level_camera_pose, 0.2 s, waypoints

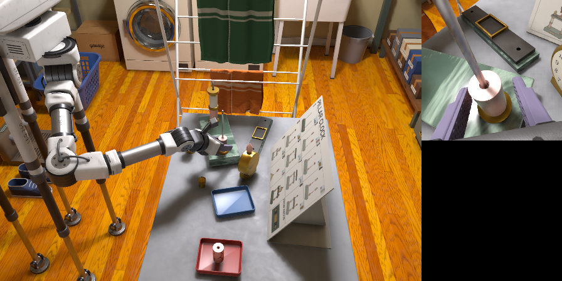R 25 927 1047, 60 58 55, 68 0 -74, 51. Camera 1005, -1 66 75, 100 2 0
R506732512560558555568500426051

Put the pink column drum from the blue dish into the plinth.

R506732512560558555568499426056
